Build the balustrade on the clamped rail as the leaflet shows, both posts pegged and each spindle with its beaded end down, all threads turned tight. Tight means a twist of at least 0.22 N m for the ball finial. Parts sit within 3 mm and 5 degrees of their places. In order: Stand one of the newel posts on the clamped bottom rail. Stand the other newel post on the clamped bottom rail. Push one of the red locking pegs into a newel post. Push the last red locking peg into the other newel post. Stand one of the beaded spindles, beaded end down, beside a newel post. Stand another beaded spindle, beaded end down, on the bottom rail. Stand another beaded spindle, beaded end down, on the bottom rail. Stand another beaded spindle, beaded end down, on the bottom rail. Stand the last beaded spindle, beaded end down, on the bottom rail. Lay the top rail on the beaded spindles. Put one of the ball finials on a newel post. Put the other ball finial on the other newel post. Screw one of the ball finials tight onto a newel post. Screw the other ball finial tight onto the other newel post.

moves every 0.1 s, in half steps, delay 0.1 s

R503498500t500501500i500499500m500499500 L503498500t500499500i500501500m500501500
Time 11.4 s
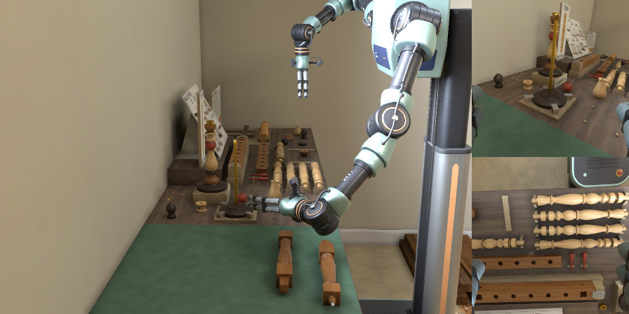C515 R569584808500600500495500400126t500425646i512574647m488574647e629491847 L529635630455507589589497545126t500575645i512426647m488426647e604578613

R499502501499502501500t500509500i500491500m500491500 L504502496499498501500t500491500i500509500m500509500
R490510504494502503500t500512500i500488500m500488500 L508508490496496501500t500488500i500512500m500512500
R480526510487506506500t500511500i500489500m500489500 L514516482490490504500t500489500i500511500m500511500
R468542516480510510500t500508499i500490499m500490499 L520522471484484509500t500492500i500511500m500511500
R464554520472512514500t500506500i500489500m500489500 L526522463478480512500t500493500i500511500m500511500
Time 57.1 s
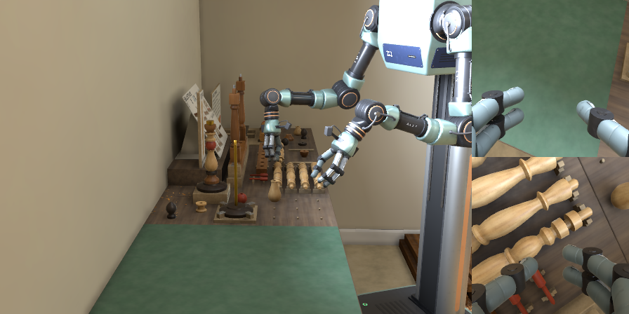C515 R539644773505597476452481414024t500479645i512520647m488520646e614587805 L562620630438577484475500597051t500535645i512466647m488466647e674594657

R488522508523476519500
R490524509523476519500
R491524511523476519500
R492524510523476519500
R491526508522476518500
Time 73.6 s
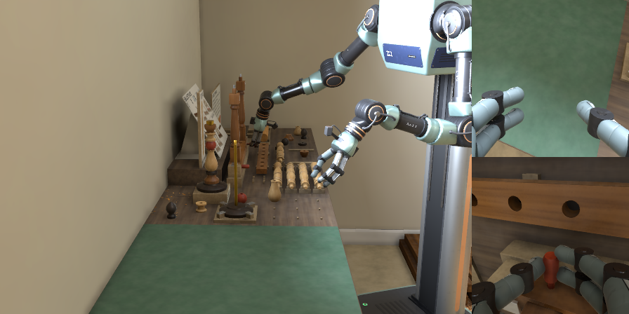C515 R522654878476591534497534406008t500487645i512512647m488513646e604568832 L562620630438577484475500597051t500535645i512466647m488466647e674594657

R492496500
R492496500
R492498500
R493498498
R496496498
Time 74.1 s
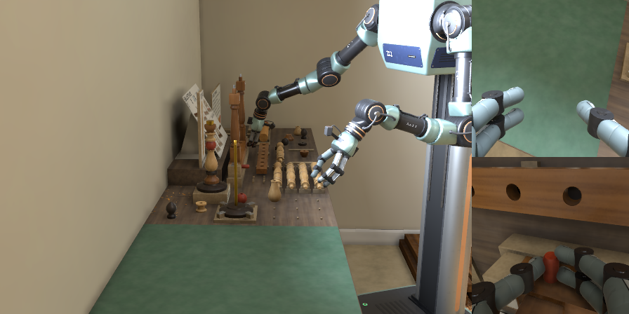C515 R519654879476591534497534406008t500487645i512512647m488513646e599567829 L562620630438577484475500597051t500535645i512466647m488466647e674594657

hold
hold
R500498500500500500500
hold
hold
hold
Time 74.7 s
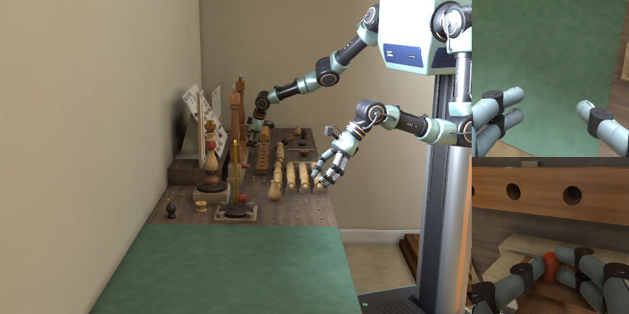C515 R519654879476591534497534406008t500487645i512512647m488513646e598567829 L562620630438577484475500597051t500535645i512466647m488466647e674594657

Rt500520490i500482492m500484493
Rt500509496i500492497m500493497
Rt500499500i500501500m500501500
Rt500498500i500502500m500502500
Rt500497500i500503500m500503500
Rt500497500i500503500m500504500
Rt500494500i500507500m500507501
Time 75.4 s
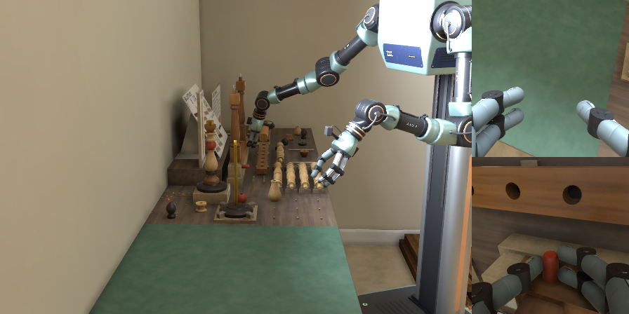C515 R519654879476591534497534406014t500484645i512515647m488514646e598567829 L562620630438577484475500597051t500535645i512466647m488466647e674594657

R501496499i500506500m500509501
Ri500504500m500509501
Rm500507501
Rm500505501
hold
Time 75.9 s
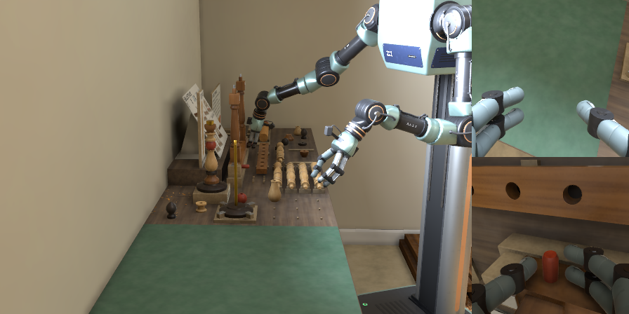C515 R519654879476591534497534406027t500478645i512521647m488523646e598567829 L562619630438577484475500597051t500535645i512466647m488466647e674594657

hold
R501496499m500502500
R500494497501500501500m500501500
R506486495
R513478491501498501500
R528474480500494500500m500499500
R540472466499490501500t500497500i500502500
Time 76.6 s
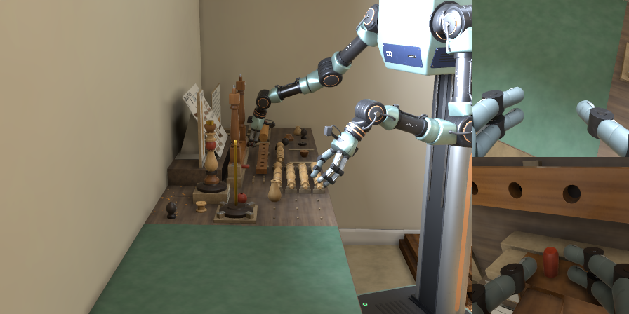C515 R520652878475590535497535406028t500478645i512521647m488525647e603568832 L562620630438577484475500597051t500535645i512466647m488466647e674594657

R552474450500482503500t500492500i500507500m500504500
R560480435501474501500
R563486426501468501500
R566488421501464501500
R569488421500464500500
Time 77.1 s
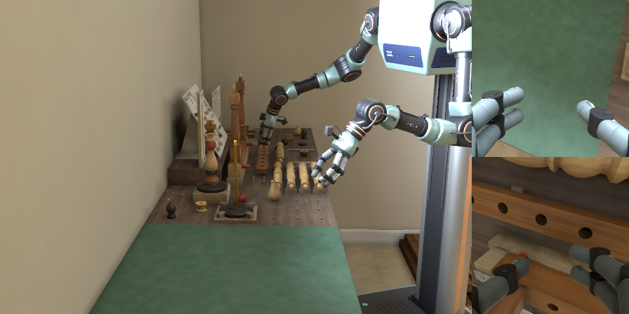C515 R532647863468590530515536408040t500471645i512527647m488528647e625564846 L562619630438577484475500597051t500535645i512466647m488466647e674594657

R564486425500464500500
R564486428500464500500
R565486429500464500500
R565486429499464501500
R565486429497462500500
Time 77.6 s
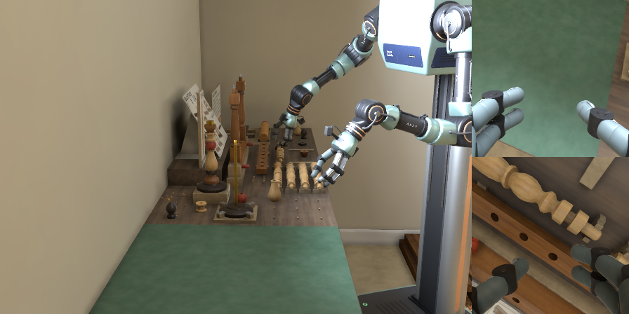C515 R549644842459589519544538419041t500470645i512528647m488528647e635549857 L562620630438577484475500597051t500535645i512466647m488466647e674594657

R562488435499464499500
R560490435499464499500
R557494437499464501500
R557498437499464501500
R555502439499464501500
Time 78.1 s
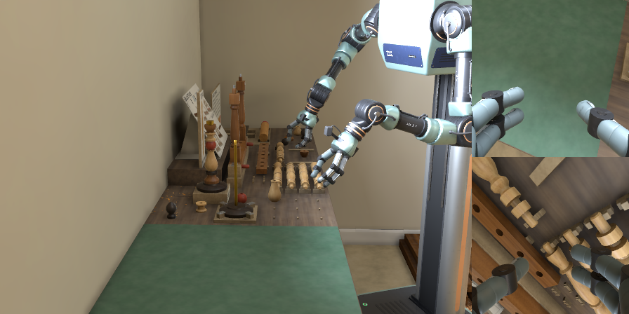C515 R566641823455589503569537438041t500470645i512528647m488528647e634535862 L562620630438577484475500597051t500535645i512466647m488466647e673594657

R551506440499464501500
R549512441499464501500
R544516441497464503500
R541522441497464503500
R539528442498464504500
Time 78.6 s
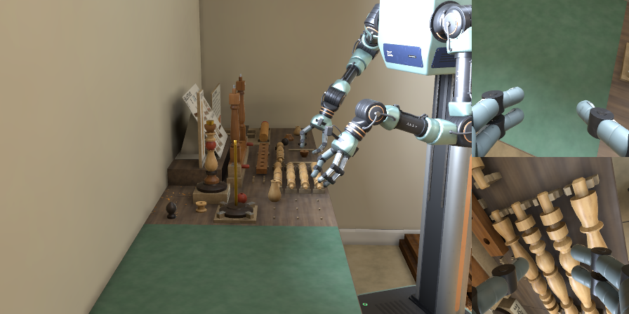C515 R579644806455588486585538464041t500470645i512528647m488528647e651545858 L562620630438577484475500597051t500535645i512466647m488466647e674594657

R534532445498464504500
R528534450498468504500
R520528463500476503500
R514518477500484503500
R508510488501490501500
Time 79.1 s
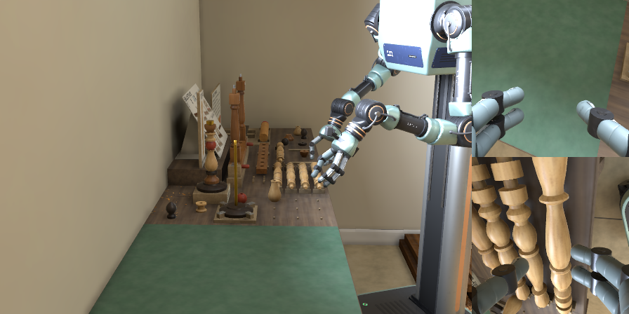C515 R587653792458587473591540489041t500470645i512528647m488528647e669561844 L562620630438577484475500597051t500535645i512466647m488466647e673594657

hold
hold
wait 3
R503500500
hold
R501500501
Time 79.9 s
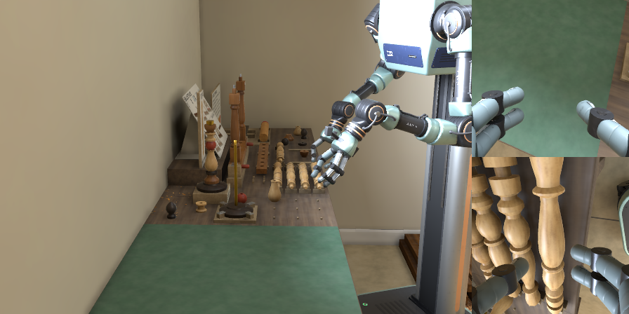C515 R588654791459587471591541494041t500470645i512528647m488528647e670562842 L562620630438577484475500597051t500535645i512466647m488466647e674594657

R501498501
hold
R501500499
R500504497
R499508496
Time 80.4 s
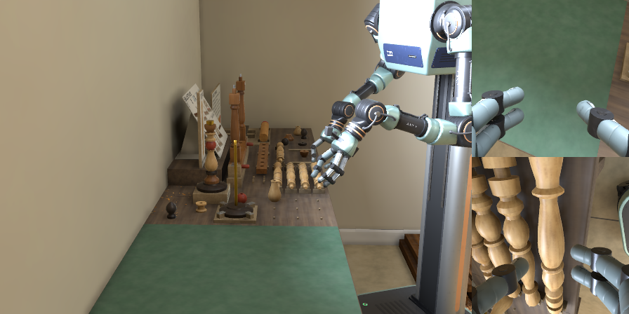C515 R588655791459587471591541494041t500470645i512528647m488528647e670562842 L562620630438577484475500597051t500535645i512466647m488466647e674594657

R495516494
R492522491
R492524491
R491522490500502500500
R490520492
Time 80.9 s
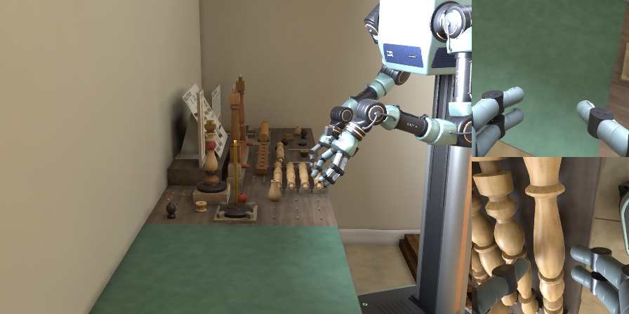C515 R586660789459587471591541493041t500470645i512528647m488528647e671568835 L562620630438577484475500597051t500535645i512466647m488466647e674594657

R492518494t500505500i500494500m500495500
R495512494
R497508497t500505500i500494500m500495500
Rt500505500i500494500m500495500
Rt500505500i500497500m500495500
